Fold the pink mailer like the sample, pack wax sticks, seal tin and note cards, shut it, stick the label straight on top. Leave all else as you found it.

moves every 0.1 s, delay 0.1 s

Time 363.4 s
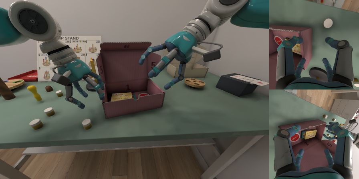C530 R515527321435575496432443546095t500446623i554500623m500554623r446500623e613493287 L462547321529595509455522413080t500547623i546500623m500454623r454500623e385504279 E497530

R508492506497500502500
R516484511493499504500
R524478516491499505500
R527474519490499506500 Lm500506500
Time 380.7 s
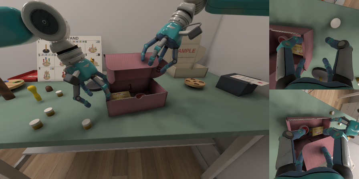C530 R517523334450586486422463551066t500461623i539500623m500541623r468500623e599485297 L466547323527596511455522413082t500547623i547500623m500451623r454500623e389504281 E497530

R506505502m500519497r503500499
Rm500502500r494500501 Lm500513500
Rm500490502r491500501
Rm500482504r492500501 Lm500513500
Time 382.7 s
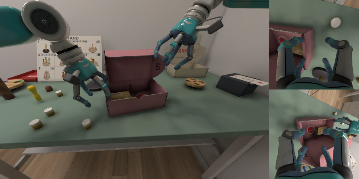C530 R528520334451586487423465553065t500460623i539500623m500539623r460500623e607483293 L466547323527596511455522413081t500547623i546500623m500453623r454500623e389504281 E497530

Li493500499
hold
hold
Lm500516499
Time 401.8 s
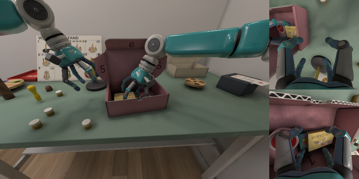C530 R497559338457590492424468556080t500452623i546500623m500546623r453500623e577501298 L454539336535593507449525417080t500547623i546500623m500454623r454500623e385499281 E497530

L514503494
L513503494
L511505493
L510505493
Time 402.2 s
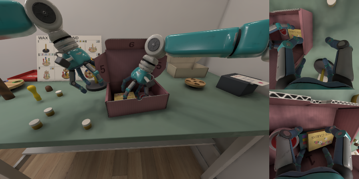C530 R497559338457590492424468556080t500452623i546500623m500546623r453500623e577501298 L460541334535593507450525417079t500547623i546500623m500454623r454500623e388501282 E497530

L508506493
L508506494m500499501
L506506496
Rt500496500 L504504498
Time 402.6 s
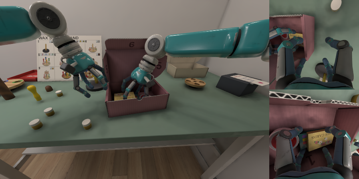C530 R497558338457590492424468556080t500452623i546500623m500546623r453500623e577501299 L464544332535593507450525417080t500547623i546500623m500454623r454500623e389503282 E497530

L502502499
hold
hold
hold
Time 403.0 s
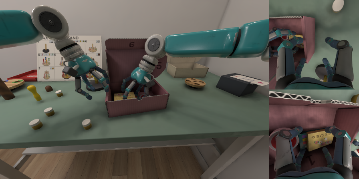C530 R497559338457590492424468556080t500452623i546500623m500546623r453500623e577501299 L464546331535593507450525417080t500547623i546500623m500454624r454500623e390504281 E497530

L500501500
L500504500m500500499
L500506500
L500505499
L500505499m500499500
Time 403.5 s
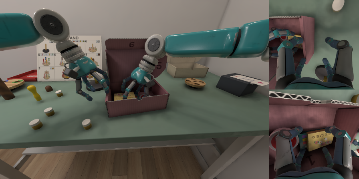C530 R497559338457590492424468556080t500452623i546500623m500546623r453500623e577501299 L464547331536593507450525417079t500547623i546500623m500454623r454500623e390505281 E497530

L500506500
L500507500
L500507499m500499501
hold
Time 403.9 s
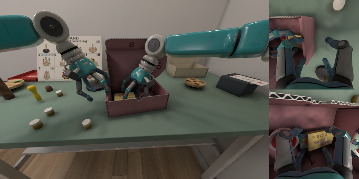C530 R497559338457590493424468556080t500452623i546500623m500546623r453500623e577501299 L465547332537593508450527418080t500547623i546500623m500454622r454500623e390505281 E497530

hold
R500498499501500501500t500485500i510500500m500510500r491500500 L500508499
R501496498503500501500t500477499i516500500m500517500r484500500 L500509499
R502492498504500501500t500476497r486500500 L499510499
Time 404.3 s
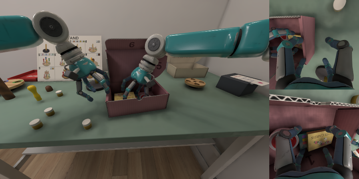C530 R497558338457590493424467556091t500446624i550500623m500550623r449500624e577501299 L465548331537592508450527418080t500547623i546500623m500454622r454500623e389505281 E497530

R503489497504500502500t500482497 Lm500499502
R504482495505500502500t500495499m500503500
R505477493506500501500t500508501
R508474491506500501500t500511502i501500500
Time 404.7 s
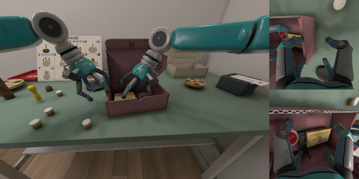C530 R498552336455589500424462553122t500427622i561500623m500562623r439500623e582499299 L465548332538592509450528418079t500547623i547500623m500454623r454500623e389506280 E497530

R511472489505500502500t500509501 L500510499m500498502
R517472487503500503500 L500511499
R522472485501499504500 Li500500501
R530473483498499508500
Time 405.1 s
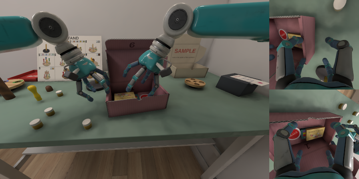C530 R503542331453588506425457550111t500437623i562500623m500562623r438500623e593495297 L465548332538592509450529418079t500547623i547500623m500454623r454500623e389506281 E497530

R536475482496499512500e549496477
R540476487495498513500 Li499500501
R541476495494498513500
R541476506493498511500
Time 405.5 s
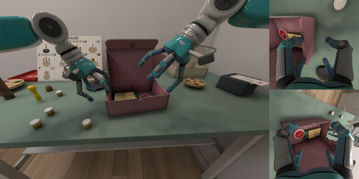C530 R519529323438579501433447551110t500438623i562500623m500562623r438500623e612492288 L465548332538592509450529418080t500547623i547500623m500453623r454500623e389506281 E497530

R541476515492498509500
R539477520492499508500
R536478522492499507500 Lm500500501
R528479528492499504500
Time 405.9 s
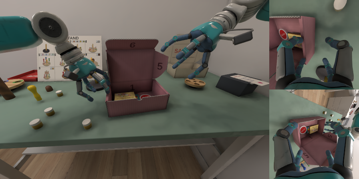C530 R534520328429570492439444555110t500438623i562500623m500562623r438500623e622491280 L465548332538592509450529418080t500547623i547500623m500453623r454500623e389506280 E497530

R518480535492500502500
R510483537493500501500
R504486535494500500500
R493491529
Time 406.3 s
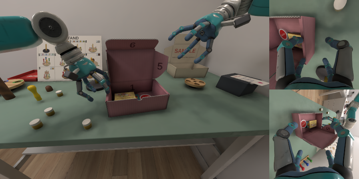C530 R544511341425564484441447561110t500438623i562500623m500562623r438500623e616488286 L465547332538592509450529418080t500547623i547500623m500453623r454500623e389506280 E497530

R481497522
R478504513499501500500
R479509506e487501507
R484510501 Lm500501500
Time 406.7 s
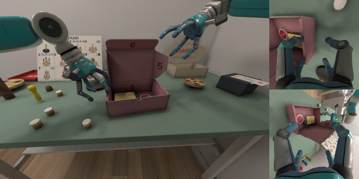C530 R537510350425564482441449563110t500438623i562500623m500562623r438500623e604487294 L465547332538592509450529418080t500547623i547500623m500453623r454500623e389506280 E497530

R489508499 Li498500501
R494505499
hold
R500500500 Lm500501501
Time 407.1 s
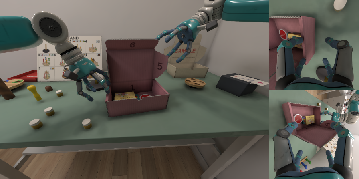C530 R533513350425564482442449563110t500438623i562500623m500562623r438500623e602487295 L465547332538592508450528418081t500547623i547500623m500453623r454500623e389506281 E497530

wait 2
Lm500502501
R498500499
R495502496
R493504492
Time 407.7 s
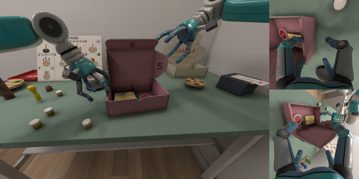C530 R532513350425564482442449563110t500438623i562500623m500562623r438500623e603488295 L465547332538592508450528418081t500547623i547500623m500453623r454500623e389506281 E497530

R494505489
R496505486
R498505485
R499504484 Lm500503502
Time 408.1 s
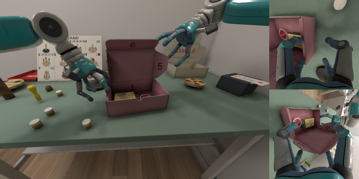C530 R529516344425564482442449563111t500438623i562500623m500562623r438500623e605490293 L465547332538592508450528418081t500547623i547500623m500453623r454500623e389506281 E497530

R499504484
R497504484500500500500
R497504485 Li497500501
R496504486 L499511499
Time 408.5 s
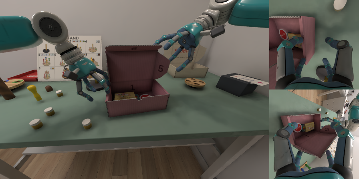C530 R528518337425564483442449563111t500438623i562500623m500563623r438500623e610492289 L465547332538592509450528418080t500547623i547500623m500453623r454500623e389506281 E497530

R495504488m500498500 Lm500503501
R493504490
R492504491500500500500
R492503492501500500500m500496501
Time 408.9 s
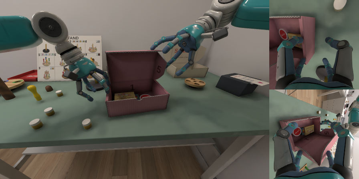C530 R526519332425564483442449563113t500438623i562500623m500564622r437500623e613494287 L465547332538592509450528418080t500547623i547500623m500453624r454500623e389506281 E497530

R493503494
R494502497m500496501r502500500
Rm500496501 Lm500503500
Rm500496501r503500500
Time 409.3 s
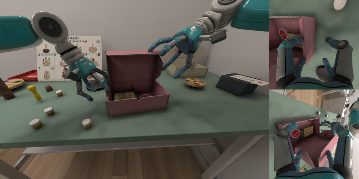C530 R523520330425564484442448563111t500438623i562500623m500563623r437500623e613495287 L465547332538592509450528418080t500547623i547500623m500453624r454500623e389506281 E497530

hold
Rm500496501
R499501499
R500502496r503500501
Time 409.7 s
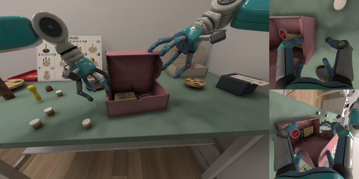C530 R523520330425564484442448563110t500438623i562500623m500562623r437500622e613495287 L465547332538592508450528418080t500547623i547500623m500453623r454500623e389506281 E497530

R500504493500499500500m500497501e505500496
R500505492m500497501e505499496
R501506491501500500500m500498501 Lm500504501
R501507490502500500500m500499501r503500501 Li496500500
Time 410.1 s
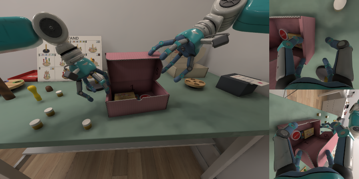C530 R523523327425564484442448562109t500438623i562500623m500560624r437500623e614495285 L465548332538592508450528418080t500547623i547500623m500453623r454500623e389506280 E497530

R501508491503500500500r503500501
R501509492504500501500
R501510492505500501500m500499500r503500501
R501511493506500501500m500499500
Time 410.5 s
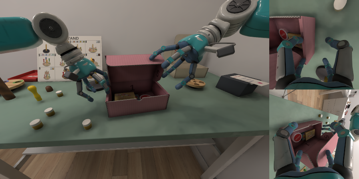C530 R524527322424564488443444559110t500438623i562500623m500562624r439500623e618497282 L465548332538592509450528418080t500547623i547500623m500453623r454500623e389506280 E497530

R501510495507499502500
R501508496507499502500r499500500 Lm500505500
R501506498505500501500r498500499
hold
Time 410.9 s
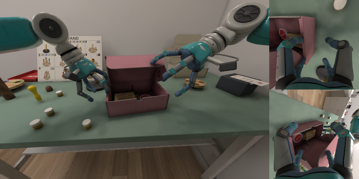C530 R524531320423563494444436553111t500438623i562500623m500563623r440500624e621499278 L465548332538592509450529418080t500547623i547500623m500453623r454500623e389506280 E497530

Rm500497500 Lm500505501
Rr499500500 Li496500501
hold
R501498501498500499500m500497500
R504495503495500498500 Lm500506501
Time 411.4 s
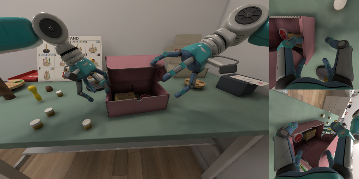C530 R524531320423563494444436552111t500438623i562500623m500563623r438500623e621500277 L465548332538592509450529418080t500547623i547500623m500453623r454500623e389506280 E497530

R506492505493501498500m500497501
R508490506493501498500
R510489508494500499500
R512489510496500499500 Li495500501
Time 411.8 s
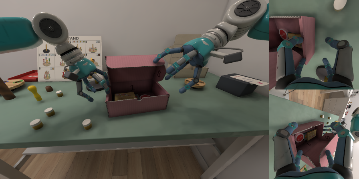C530 R527527321424565489443443558109t500438623i562500623m500560623r438500623e621498279 L465548332538592509450529418080t500547623i547500623m500453623r454500623e389506280 E497530

R511488511497500499500
R508486513497500499500m500501500
R505485514496500499500 Lm500506500
R503484515496500499500m500502499
